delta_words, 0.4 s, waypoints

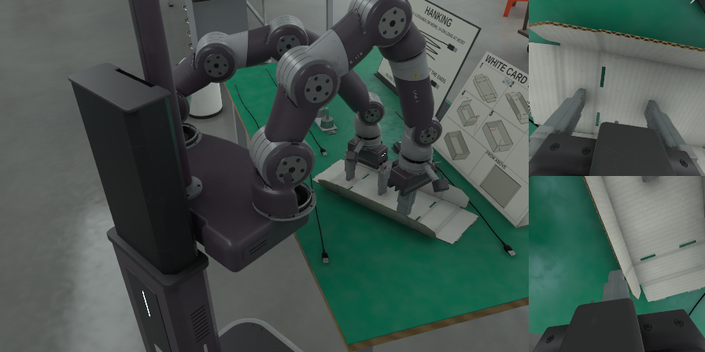R 271 766 952, -7 100 5, 81 3 58, 0. L 216 824 1144, 1 100 1, 71 0 -71, 94. Base. Camera 838, -4 56 82, 100 7 0

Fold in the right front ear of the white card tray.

R right 22 down 31 near 41 tipaway 2 cw 18 tipleft 5 L left 3 down 14 near 1 cw 1 tipleft 1 open 1 B500500500
